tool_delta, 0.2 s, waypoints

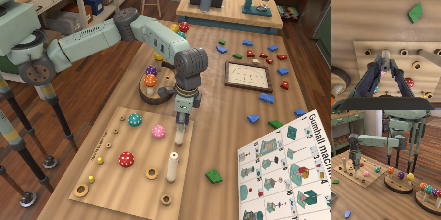R 82 560 491, 0 100 0, -22 0 -98, 20. Base. Camera 689, 3 71 70, 100 -5 0

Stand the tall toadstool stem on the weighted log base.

R500500498500500499493 B500499500
